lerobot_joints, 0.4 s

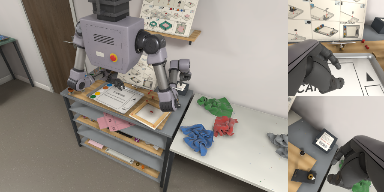R joints -13 22 131 15 -84 14, 381 -328 253, -8 0 -100, 100 0 -8, 11, tips 15 28 125, 22 65 126, 5 43 74, -11 40 66, -27 38 59. L joints -28 7 111 44 -51 6, 297 169 86, -9 -66 -74, -99 -4 15, 10, tips 15 -29 124, 22 -64 125, 5 -44 75, -11 -40 66, -27 -37 60. Torso joints 737. Base. Camera -795 -570 1019, 71 34 -61, 45 -90 2
{"right_j1.pos": -13.5, "right_j2.pos": 22.1, "right_j3.pos": 131.5, "right_j4.pos": 15.4, "right_j5.pos": -83.8, "right_j6.pos": 14.4, "right_grip.pos": 12, "right_thumb_x.pos": 14.9, "right_thumb_y.pos": 27.9, "right_thumb_z.pos": 124.9, "right_index_x.pos": 22.0, "right_index_y.pos": 65.0, "right_index_z.pos": 125.9, "right_middle_x.pos": 5.0, "right_middle_y.pos": 43.5, "right_middle_z.pos": 74.0, "right_ring_x.pos": -11.3, "right_ring_y.pos": 40.1, "right_ring_z.pos": 66.1, "right_little_x.pos": -27.1, "right_little_y.pos": 37.8, "right_little_z.pos": 59.3, "left_j1.pos": -27.7, "left_j2.pos": 6.9, "left_j3.pos": 110.7, "left_j4.pos": 44.2, "left_j5.pos": -51.2, "left_j6.pos": 6.3, "left_grip.pos": 10, "left_thumb_x.pos": 14.7, "left_thumb_y.pos": -29.0, "left_thumb_z.pos": 124.5, "left_index_x.pos": 22.0, "left_index_y.pos": -63.8, "left_index_z.pos": 125.2, "left_middle_x.pos": 5.0, "left_middle_y.pos": -43.6, "left_middle_z.pos": 74.5, "left_ring_x.pos": -11.3, "left_ring_y.pos": -40.1, "left_ring_z.pos": 66.3, "left_little_x.pos": -27.0, "left_little_y.pos": -37.5, "left_little_z.pos": 59.8, "t1.pos": 737.1, "forward.pos": 0.0, "left.pos": 0.0, "turn_left.pos": 0.0}

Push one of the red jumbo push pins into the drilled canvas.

{"right_j1.pos": -13.5, "right_j2.pos": 22.3, "right_j3.pos": 131.5, "right_j4.pos": 15.6, "right_j5.pos": -83.7, "right_j6.pos": 14.6, "right_grip.pos": 12, "right_thumb_x.pos": 14.8, "right_thumb_y.pos": 28.0, "right_thumb_z.pos": 124.9, "right_index_x.pos": 22.3, "right_index_y.pos": 65.0, "right_index_z.pos": 125.9, "right_middle_x.pos": 5.0, "right_middle_y.pos": 43.5, "right_middle_z.pos": 73.4, "right_ring_x.pos": -11.5, "right_ring_y.pos": 39.6, "right_ring_z.pos": 65.4, "right_little_x.pos": -27.2, "right_little_y.pos": 37.6, "right_little_z.pos": 59.0, "left_j1.pos": -27.7, "left_j2.pos": 6.8, "left_j3.pos": 110.7, "left_j4.pos": 44.2, "left_j5.pos": -51.2, "left_j6.pos": 6.3, "left_grip.pos": 10, "left_thumb_x.pos": 14.4, "left_thumb_y.pos": -29.3, "left_thumb_z.pos": 124.0, "left_index_x.pos": 21.7, "left_index_y.pos": -63.8, "left_index_z.pos": 125.2, "left_middle_x.pos": 5.0, "left_middle_y.pos": -43.6, "left_middle_z.pos": 74.6, "left_ring_x.pos": -11.3, "left_ring_y.pos": -40.1, "left_ring_z.pos": 66.7, "left_little_x.pos": -27.1, "left_little_y.pos": -36.9, "left_little_z.pos": 59.4, "t1.pos": 737.1, "forward.pos": -36.5, "left.pos": -108.9, "turn_left.pos": 0.1}
